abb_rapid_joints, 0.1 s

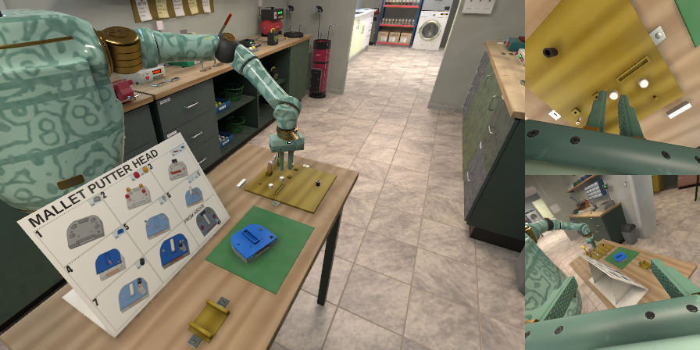R joints 3 59 27 120 -77 92 -64, 347 -283 432, 23 94 -26, 95 -28 -14, 110. L joints 73 85 -106 79 -102 65 -56, 322 609 74, 0 0 -100, -52 -86 0, 18. Torso joints 447. Base. Camera 939 -11 622, -64 53 -56, 65 76 -1
T_ROB_R: MoveAbsJ [3.5,58.6,27.5,119.8,-76.8,92.4,-64.2], vmax, fine, tool0;
T_ROB_R: g_MoveTo 110.0;
T_ROB_L: MoveAbsJ [73.5,84.8,-105.6,78.9,-101.9,64.9,-56.1], vmax, fine, tool0;
T_ROB_L: g_MoveTo 18.0;
Set_torso [447.4];
Set_base [0.0,0.0,0.0];

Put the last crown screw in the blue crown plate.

T_ROB_L: MoveAbsJ [70.5,86.0,-105.2,72.3,-96.0,62.9,-44.5], vmax, fine, tool0;
